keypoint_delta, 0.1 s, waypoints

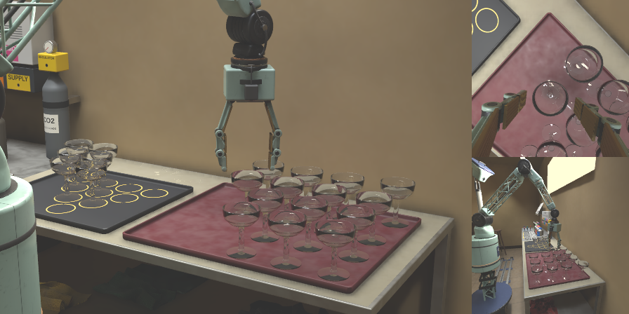R 33 531 1855, 0 100 0, 100 0 10, 106. Base. Camera 1459, 0 27 96, 100 -1 0

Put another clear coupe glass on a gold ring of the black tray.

R500522500500501499500501500 B500500500
